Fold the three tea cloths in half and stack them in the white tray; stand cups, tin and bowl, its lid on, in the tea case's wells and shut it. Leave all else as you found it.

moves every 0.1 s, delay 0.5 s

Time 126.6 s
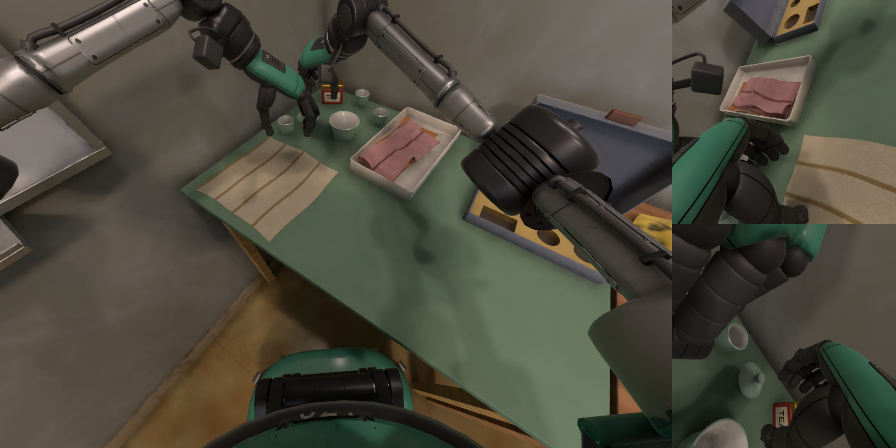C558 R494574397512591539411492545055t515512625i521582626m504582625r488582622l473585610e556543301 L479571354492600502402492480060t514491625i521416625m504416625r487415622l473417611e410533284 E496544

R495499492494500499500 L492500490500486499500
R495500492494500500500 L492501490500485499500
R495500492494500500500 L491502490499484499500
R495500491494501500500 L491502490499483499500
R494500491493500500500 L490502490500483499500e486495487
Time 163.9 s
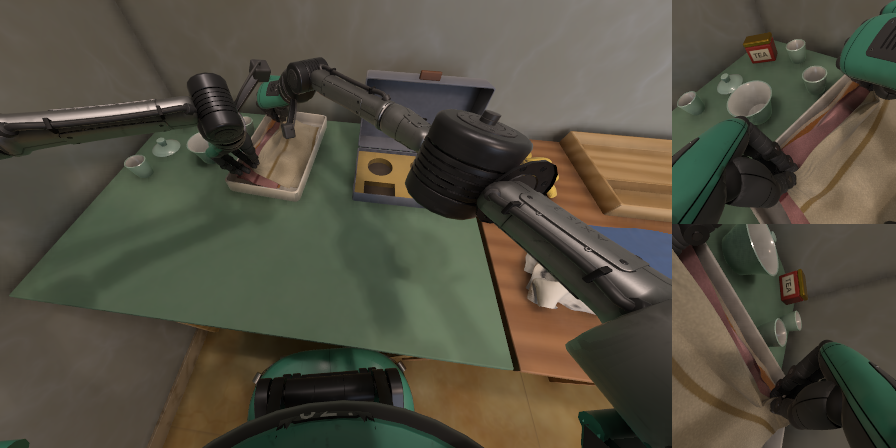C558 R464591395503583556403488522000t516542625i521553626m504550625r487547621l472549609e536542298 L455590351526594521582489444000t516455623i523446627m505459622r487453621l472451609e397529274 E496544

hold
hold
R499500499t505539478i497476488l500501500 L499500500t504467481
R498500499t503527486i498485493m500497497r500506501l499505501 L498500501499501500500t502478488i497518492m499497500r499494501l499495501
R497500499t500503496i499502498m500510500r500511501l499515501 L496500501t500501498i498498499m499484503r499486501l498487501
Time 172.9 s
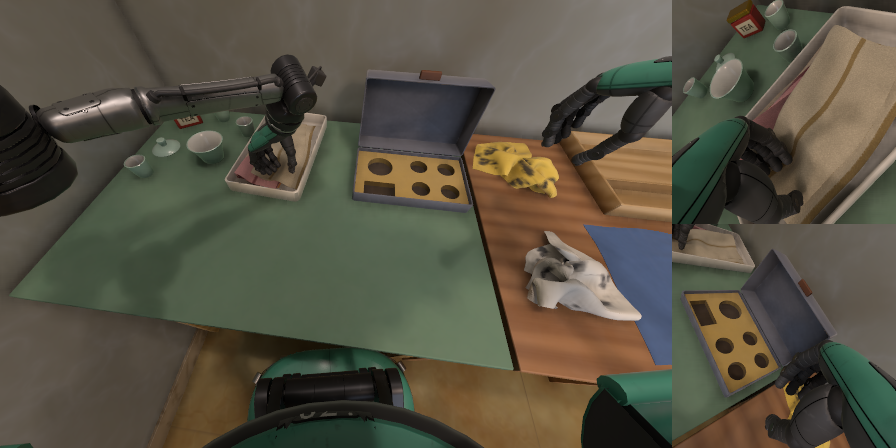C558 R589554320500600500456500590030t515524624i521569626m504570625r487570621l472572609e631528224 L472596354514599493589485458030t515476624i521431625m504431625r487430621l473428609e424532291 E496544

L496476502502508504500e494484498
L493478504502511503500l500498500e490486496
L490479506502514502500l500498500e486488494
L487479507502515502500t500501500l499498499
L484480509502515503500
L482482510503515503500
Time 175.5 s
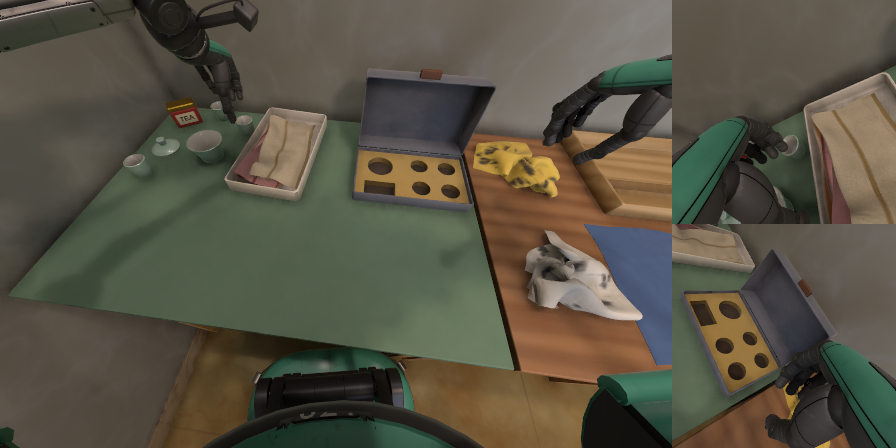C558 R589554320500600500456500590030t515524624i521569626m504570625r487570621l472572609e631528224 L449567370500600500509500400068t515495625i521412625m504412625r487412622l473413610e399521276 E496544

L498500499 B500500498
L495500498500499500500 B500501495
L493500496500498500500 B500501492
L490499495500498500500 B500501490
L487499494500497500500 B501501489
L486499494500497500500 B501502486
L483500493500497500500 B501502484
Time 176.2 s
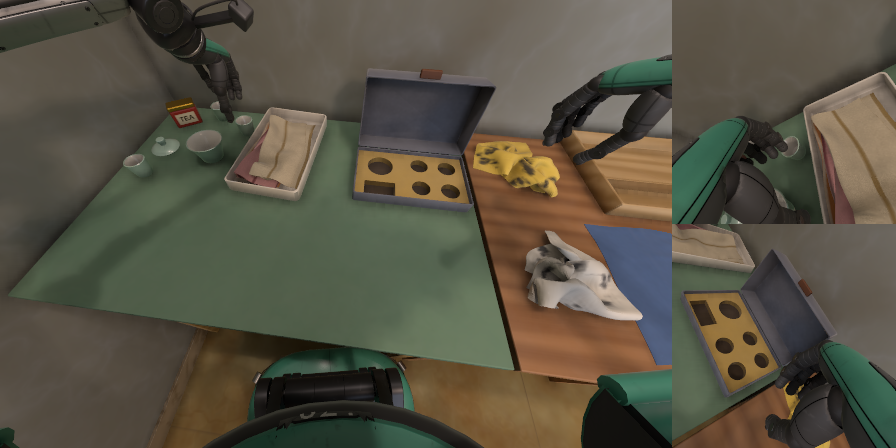C558 R589554320500600500456500590030t515524624i521569626m504570625r487570621l472572609e631528224 L448567370500600500509500400068t515495625i521412625m504412625r487412622l473413610e399521276 E496544

L481500491500497500500 B500502482
L480499489500496500500e488498486 B500502480
R500499499 L479499489500495500500e488497485 B500503478
L478499488500495500500 B501503477
L476501487499495500500 B501503477
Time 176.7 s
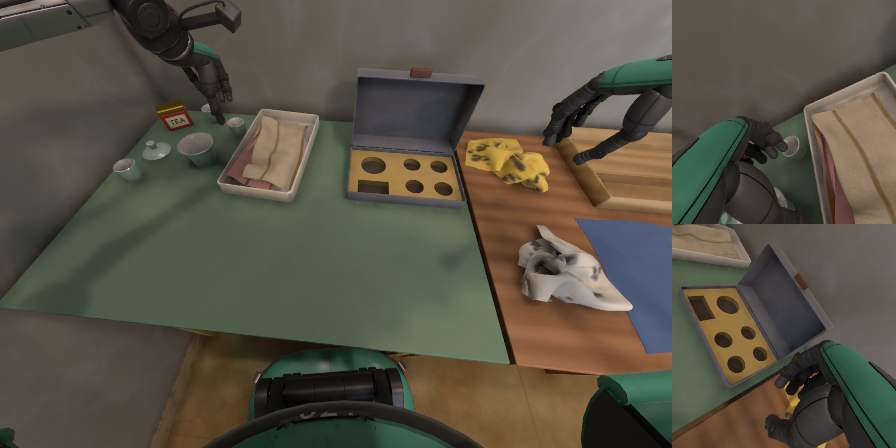C558 R589554320500600500456500590030t515524624i521569626m504570625r487570621l472572609e631528223 L442567367500600500513500401068t515495625i521412625m504412625r487412622l473413610e395521272 E496544

L475501487499495500500 B501503476
L476500486500495500500 B501503474
L476499485500495500500 B501503474
L476499484500495500500 B501503474
L476500484499495500500 B501503475
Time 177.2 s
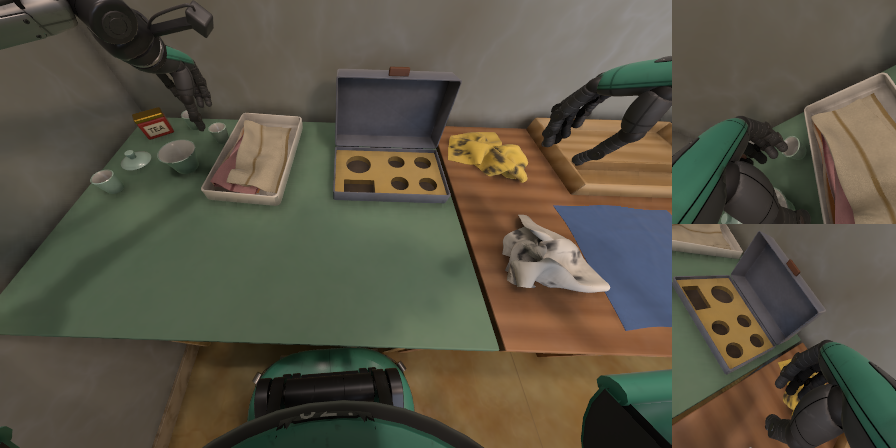C557 R589554320500600500456500590030t515524624i521569626m504570625r487570621l472572609e631528223 L432567362500600501521501402068t515495625i521412625m504412625r487412622l473413610e389521266 E496544

L477500484500495500500 B501503474
L478500484500495500500 B501503475
L480499484500495500500 B500503476
L481499485499495500500 B500503478
L482500485500496500500 B501503479
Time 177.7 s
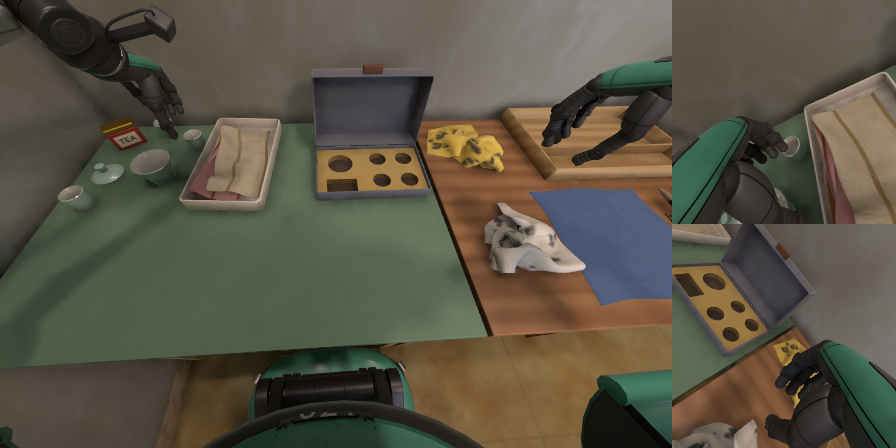C557 R589554320500600500456500590030t515524624i521569626m504570625r487570621l472572609e631528223 L419568355500600500529500404068t515495625i521412625m504412625r487412622l473413610e383523256 E496544

L483500486500496500500 B501502480
L484501488500497500500 B501502482
L487500489499497500500 B500502484
L489499489500497500500 B501502486
L490499491 B500501488
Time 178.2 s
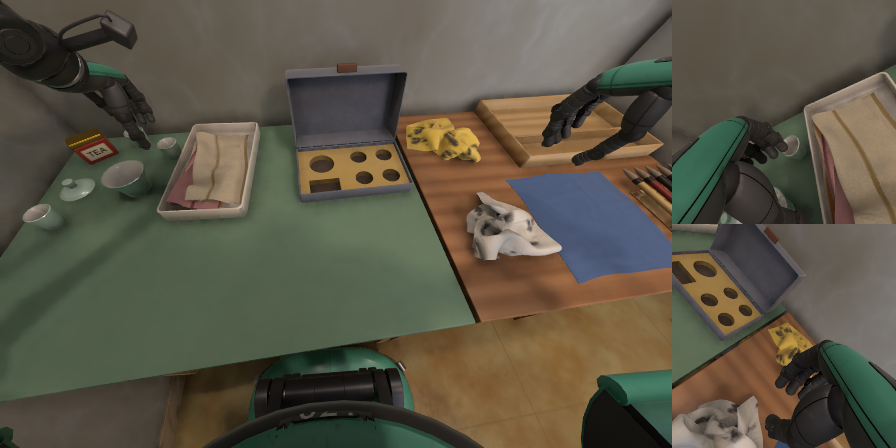C557 R589554320500600500456500590030t515524624i521569626m504570625r487570621l472572609e631528223 L409567347500600500537500407068t515495625i521412625m504412625r487412622l473413610e379524247 E496544

L492500493500498500500 B500501491
L495500496 B500501493
L497499497
B500500498
L499500499
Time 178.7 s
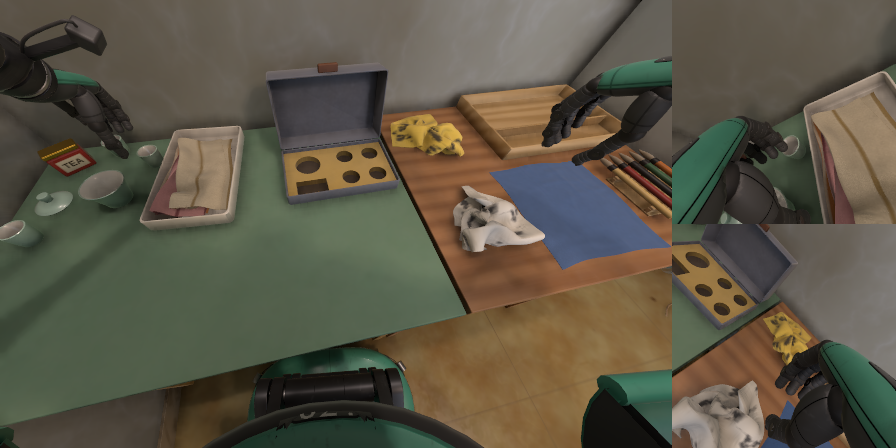C557 R589554320500600500456500590030t515524624i521569626m504570625r487570621l472572609e631528224 L402568341500600500542500409068t515495625i521412625m504412625r487412622l473413610e377525240 E496544

hold
hold
hold
hold
Lt500502500i501497501m500499500r500501500
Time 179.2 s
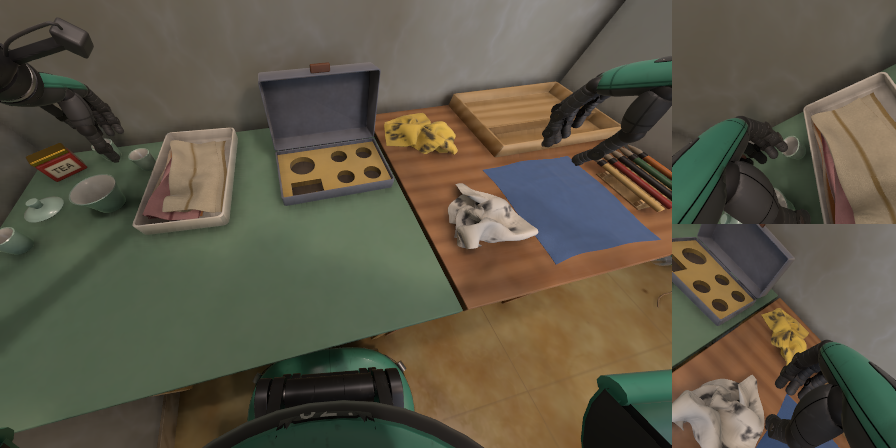C558 R589554320500600500456500590030t515524624i521569626m504570625r487570621l472572609e631528224 L400568339500600500544500410068t515495625i521412625m504412625r487412622l473413610e376525238 E496544

Lt500507500i501492501m501494500r500516496l500502500
Lt500513500i502489501m501488501r501540479l504530497
Lt500515499i502486499m502485500r503546455l507548476
Lm502488499r503530452l505541455
Lm501493499r502510470l503518456
Lr500501490l500501475
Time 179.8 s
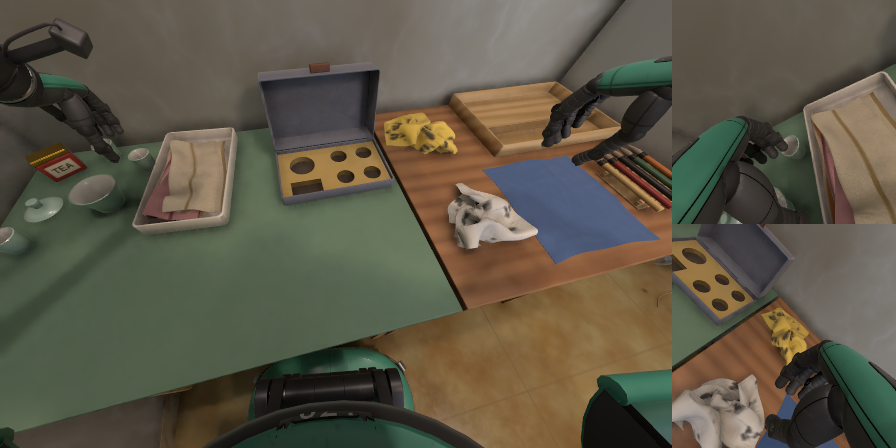C557 R589554320500600500456500590030t515524624i521569626m504570625r487570621l472572609e631528224 L400568339500600500544500410073t515497625i521408626m504410625r487415621l473414610e376525238 E496544

Lt500501500r500500498l500498490
Lt500496501i500501500m500501500r500500495l500498495
L497500504t500488501i500506500m500507500l500499497
L492500510t500484501i500511500m500512500
L487502515500501500500t500487500m500512500
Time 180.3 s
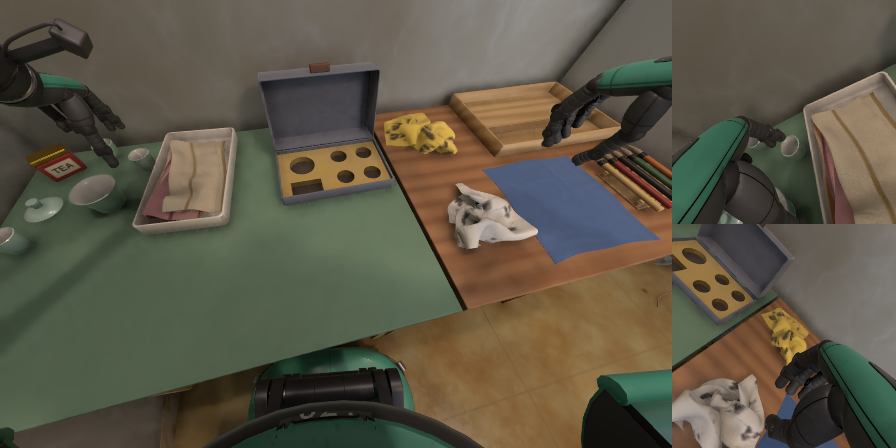C557 R589554320500600500456500590030t515524624i521569626m504570625r487570621l472572609e631528224 L400568339500600500544500410096t515511623i523396625m506394625r490460571l479462565e376525238 E496544

L485503518t500495500i501508499m500511500
L484506520500502500500t500498500m500505500
L484507521m500504500
L485510520
L486511519500501500500
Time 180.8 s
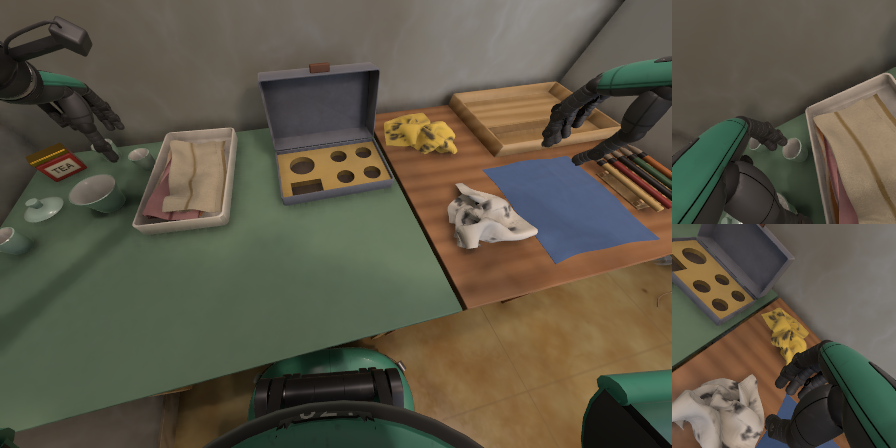C557 R589554320500600500456500590030t515524624i521569626m504570625r487570621l472572609e631528224 L397568342500600500543500410076t515497624i523407625m506405625r490460566l479461560e377525240 E496544

L487514518501502500500
L488517516501502501500
L489519513500502501500
L491521511
L493520509501502500500
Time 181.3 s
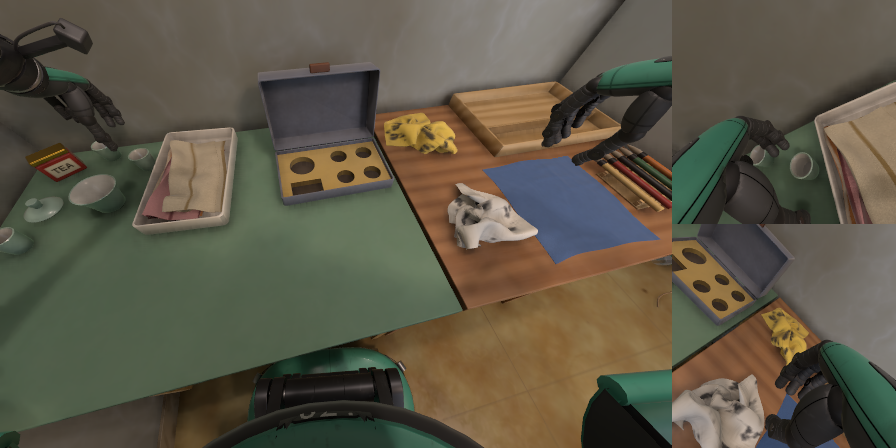C557 R589554320500600500456500590030t515524624i521569626m504570625r487570621l472572609e631528224 L389572352501600499541499409069t515495624i524411625m506411625r490460566l479461560e379526247 E496544

L495519508
L497512505
L499506502500500500500
hold
hold
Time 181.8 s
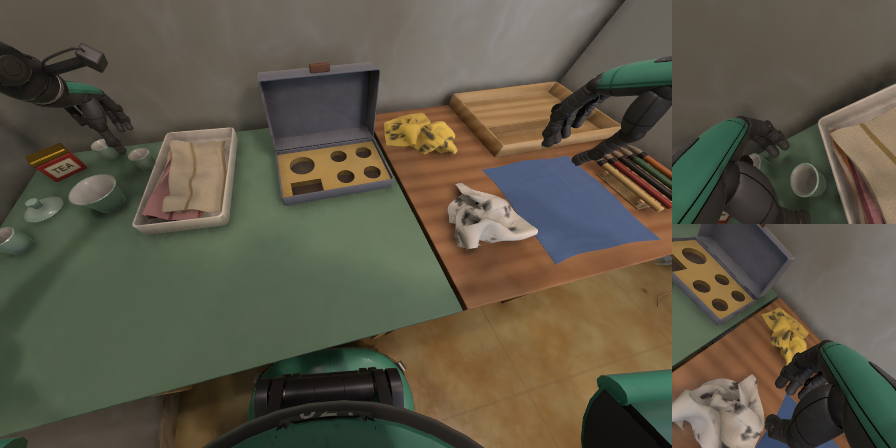C558 R589554320500600500456500590030t515524624i521569626m504570625r487570621l472572609e631528224 L384582359500600499538500407069t515495624i524411625m506411625r490460566l479461560e381528252 E496544

hold
L499502499
L499506499
L500510499e500499500
L500512500
L500511500
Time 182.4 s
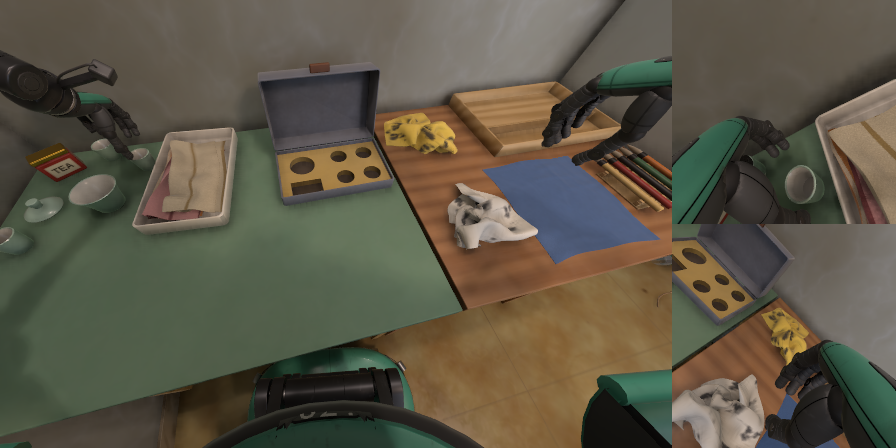C557 R589554320500600500456500590030t515524624i521569626m504570625r487570621l472572609e631528224 L384585361500600500537500407069t515495624i524411625m506411625r490460566l479461560e381530253 E496544

L499512500
L499510500
L500509500
L500505499
hold
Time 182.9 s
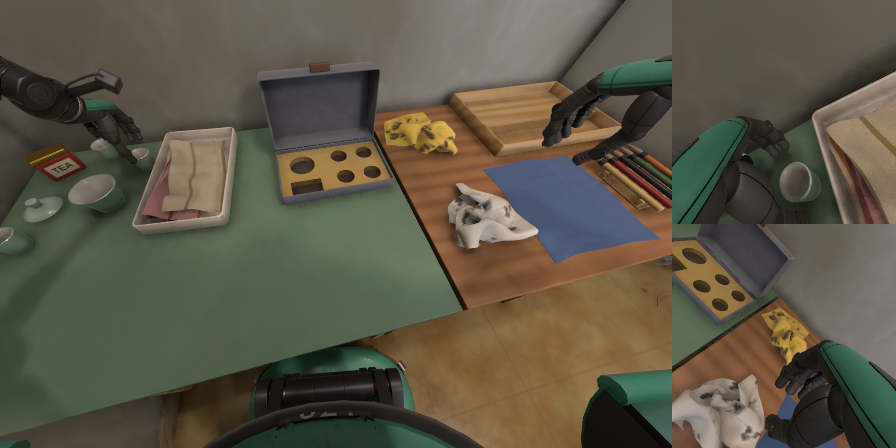C558 R589554320500600500456500590030t515524624i521569626m504570625r487570621l472572609e631528224 L383590360500600500537500407069t515495624i524411625m506411625r490460566l479461560e382530253 E496544

hold
hold
Lt500495500i500507500m500505500
hold
Lt500495500m500505500
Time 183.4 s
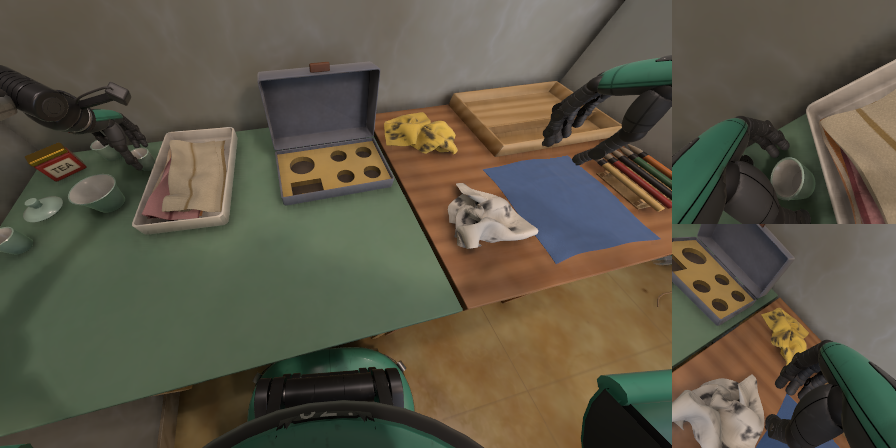C558 R589554320500600500456500590030t515524624i521569626m504570625r487570621l472572609e631528224 L383593360500600500537500407069t515495624i524411625m506411625r490460566l479461560e382531253 E496544

Lt500495500i500506500m500505500
Lt500495500m500505500
Li500505500m500505500
Lt500496500i500505500m500505500
Lt500496500i500505500m500505500
Lt500496500i500504500m500505500
Lt500496500i500504500m500505500
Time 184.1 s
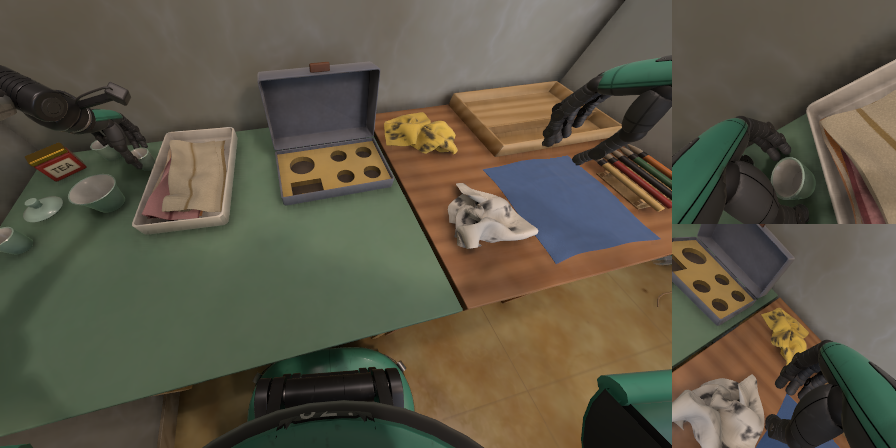C558 R589554320500600500456500590030t515524624i521569626m504570625r487570621l472572609e631528224 L383593360500600500537500407054t515489624i524420625m506418625r490460566l479461560e382531253 E496544

Lt500496500i500504500m500505500
Lt500501500i500499500m500505500
Lt500498500i499500500m500501500
Lt501493499i499502500m500502499r500499499l500500499
Lt501489499i499504500r500500497l501500497
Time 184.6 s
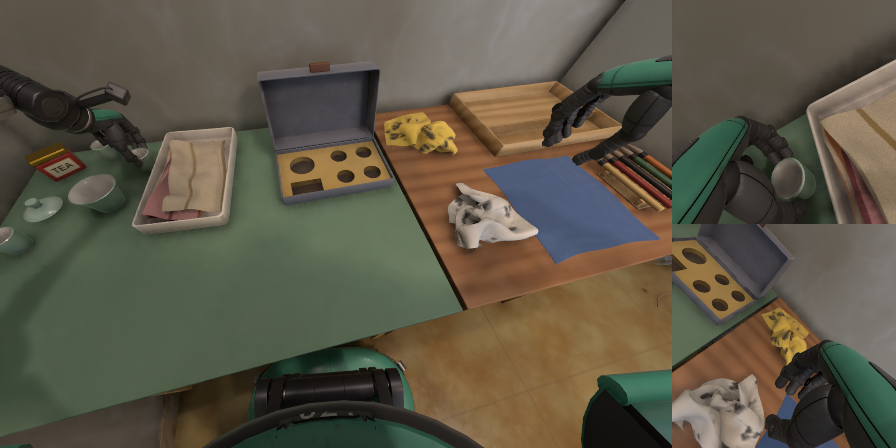C558 R589554320500600500456500590030t515524624i521569626m504570625r487570621l472572609e631528224 L383593360500600500537500407042t515483624i524427625m506426625r490460566l479461560e382531253 E496544

Lt500494499i500502500m500501499
Lt500494499i500503499m500503499r500500497
Lt500494499r500500497l500500497
Lt500493499i500504499m500504499
Lt500492499m500505499r500500497
